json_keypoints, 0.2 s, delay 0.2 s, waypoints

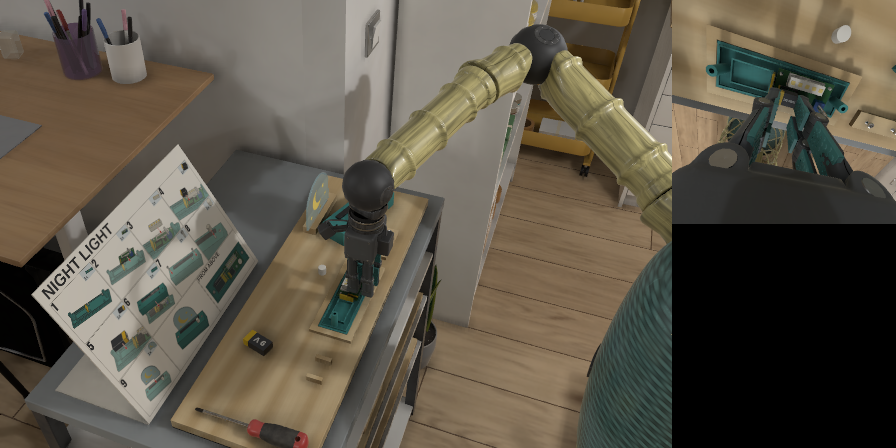R 629 42 75, 1 0 -100, 21 -98 0, 21. Camera 174 845 1026, 41 -63 -66, -84 -54 0
{"arm": {"points": [628.3, 41.9, 194.9, 624.7, 61.9, 74.9, 633.2, 22.0, 74.9]}}

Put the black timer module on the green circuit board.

{"arm": {"points": [628.1, 42.2, 184.9, 626.7, 52.2, 64.9, 631.0, 32.4, 64.9]}}
